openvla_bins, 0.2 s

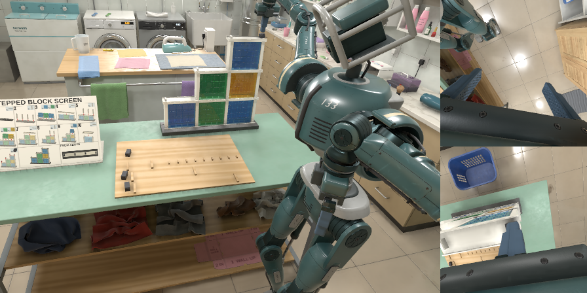R 214 -588 1557, -12 74 67, 96 -8 27, 0. L 233 148 703, -7 84 54, -35 48 -80, 110. Base. Camera 855, 7 -84 -53

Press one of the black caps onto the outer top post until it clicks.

128 128 128 128 128 128 0 128 128 128 128 128 128 255 128 128 128
